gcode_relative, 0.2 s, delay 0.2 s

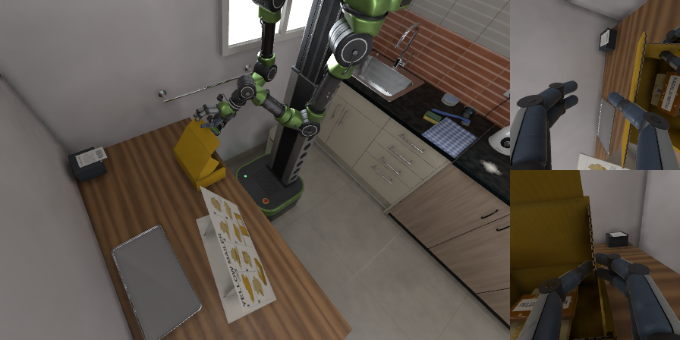R 557 -116 956, 100 -5 0, -5 -100 0, 0, tips 0 -8 145, 12 7 146, -12 8 144. L 534 -20 1129, 91 -24 -33, -34 0 -94, 44, tips 0 28 145, 12 -33 147, -12 -32 147. Base. Camera 843 658 1834, -41 -41 -81, -80 59 11

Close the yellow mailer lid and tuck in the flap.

T2 G91 G1 X6.2 Y-0.3 Z-25.1 A-0.4 B7.8 C-0.1 S34.7
T2 M100 (thumb) 0.0 -0.3 0.1
T2 M100 (index) 0.0 2.1 0.0
T2 M100 (middle) 0.0 1.1 0.0
